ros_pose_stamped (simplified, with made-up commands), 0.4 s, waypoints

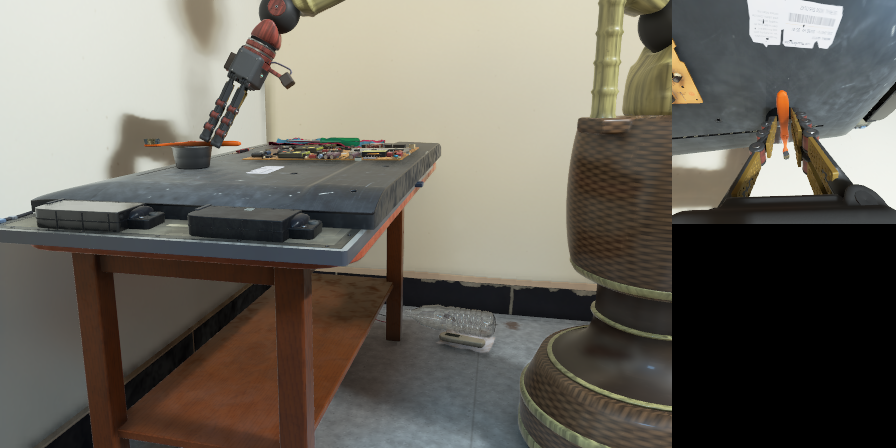R 188 929 721, 0 49 -87, -94 31 17, 23. Camera -1047 951 806, 95 -21 -22, -22 -98 -1
pose: {position: {x: 0.1879, y: 0.9286, z: 0.7211}, orientation: {x: -0.549, y: 0.796, z: 0.209, w: 0.146}}
gripper: {position: 0.0232}

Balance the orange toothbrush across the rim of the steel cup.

pose: {position: {x: 0.1875, y: 0.9266, z: 0.7291}, orientation: {x: -0.549, y: 0.796, z: 0.210, w: 0.147}}
